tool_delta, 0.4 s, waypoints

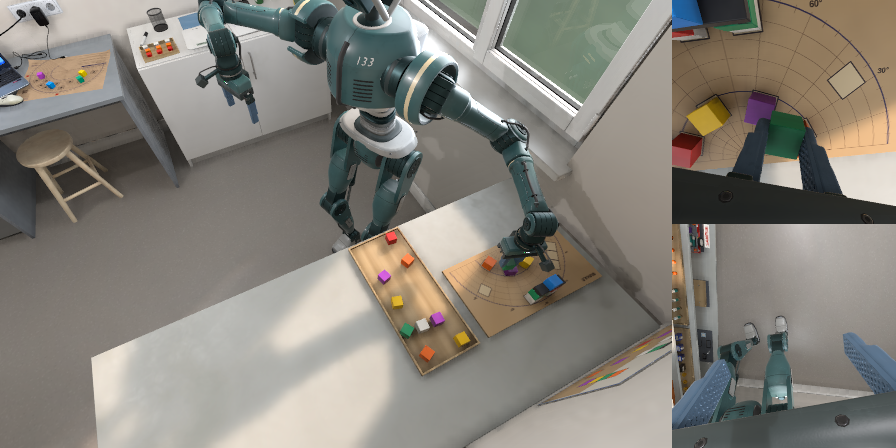R -307 695 880, 0 100 0, -72 0 70, 110. L 492 966 487, 0 100 0, -100 0 -9, 29. Base. Camera 1050, -3 83 55, 100 3 0

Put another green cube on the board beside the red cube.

R500500500 L441347510500500523490 B500500500
